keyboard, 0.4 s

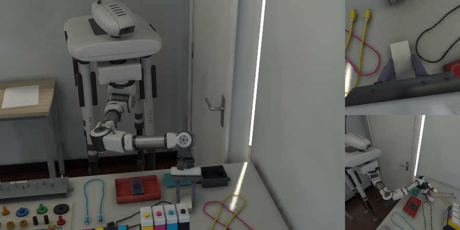R 46 1032 1267, -1 86 -50, -100 0 2, 44. Camera 1059, 0 47 88, 100 0 0

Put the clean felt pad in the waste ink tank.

> d6 r44 w7 q5 x2
